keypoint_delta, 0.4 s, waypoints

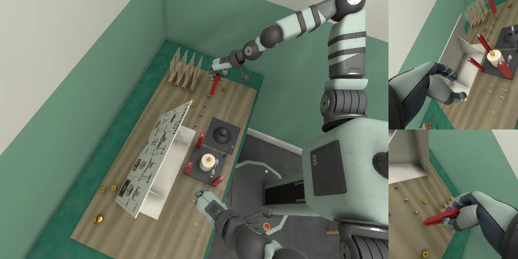R 152 681 526, 0 100 0, -98 0 21, 13, tips 12 24 104, 20 49 106, 5 50 105, -8 34 49. L 88 590 16, -1 100 0, 68 0 -73, 39, tips 13 -14 104, 20 -66 105, 6 -66 105, -8 -34 55. Base. Camera 880, 8 92 38, 100 -8 0

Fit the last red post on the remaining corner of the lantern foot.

R508461450490499512515499487t501512497i499492497m499496498r500502498 L500500501503500496497500503t500500500i500500500m500500500r500500500 B500500500
